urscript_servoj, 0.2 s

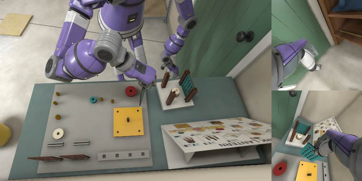R joints 66 44 -22 128 72 -92 4, 434 -131 1056, 5 3 -100, 61 79 5, 0, tips 16 40 125, 24 54 125, 8 52 126, -10 43 56. L joints 31 35 -96 62 -17 -55 158, 168 302 471, -6 -6 -100, -64 -77 8, 40, tips 15 -19 124, 21 -74 125, 4 -74 125, -12 -75 122. Torso joints 450. Base. Camera 682 -299 1572, -41 22 -89, 43 90 2
servoj([1.1445, 0.7621, -0.3842, 2.2289, 1.2591, -1.6079, 0.0696]) # right
rq_move(255) # right
set_thumb([0.016, 0.040, 0.125]) # right
set_index([0.024, 0.054, 0.125]) # right
set_middle([0.008, 0.052, 0.126]) # right
set_ring([-0.010, 0.043, 0.056]) # right
servoj([0.5430, 0.6083, -1.6707, 1.0786, -0.3035, -0.9547, 2.7530]) # left
rq_move(149) # left
set_thumb([0.015, -0.019, 0.124]) # left
set_index([0.021, -0.074, 0.125]) # left
set_middle([0.004, -0.074, 0.125]) # left
set_ring([-0.012, -0.075, 0.122]) # left
set_torso([0.450])
set_base([0.000, 0.000, 0.0000])

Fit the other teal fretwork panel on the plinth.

servoj([1.2715, 0.6214, -0.4966, 2.1657, 1.2831, -1.6399, 0.0219]) # right
set_thumb([0.016, 0.060, 0.117]) # right
set_index([0.022, 0.048, 0.122]) # right
set_middle([0.005, 0.039, 0.118]) # right
servoj([0.5427, 0.6082, -1.6708, 1.0784, -0.3043, -0.9546, 2.7539]) # left
rq_move(148) # left
set_middle([0.004, -0.075, 0.125]) # left
